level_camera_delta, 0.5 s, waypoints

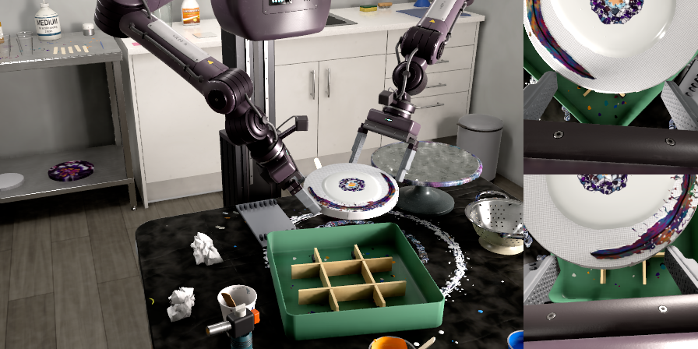R 81 565 1155, 57 80 20, 20 11 -97, 110. L 242 551 1243, -36 88 -31, -73 -6 68, 110. Base. Camera 819, -1 41 91, 100 2 0

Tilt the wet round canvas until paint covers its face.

R511512495530473496500 L476484510528476500499
